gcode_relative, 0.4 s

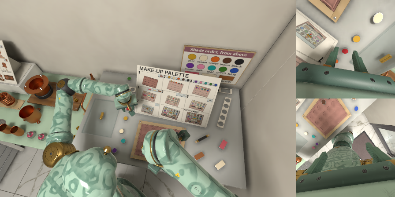R 322 -130 326, 0 0 -100, 0 -100 0, 110. L 488 215 76, 8 9 -99, -79 61 -1, 40. Base. Camera 228 -190 935, 38 35 -86, 62 -78 -5

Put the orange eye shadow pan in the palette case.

T2 G91 G1 X58.5 Y67.9 Z-0.9 A-6.9 B4.9 C8.5 S39.9
